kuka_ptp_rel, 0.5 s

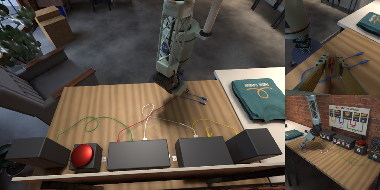R joints -30 53 118 -149 -49 7, 383 356 31, -66 8 -75, 12 99 0, 23. Torso joints 154. Camera 982 574 770, -40 -42 -82, -71 70 -1

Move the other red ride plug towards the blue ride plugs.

PTP_REL {A1 0.03, A2 0.13, A3 -0.14, A4 -0.04, A5 -0.22, A6 0.05}
GRIP(0.0)
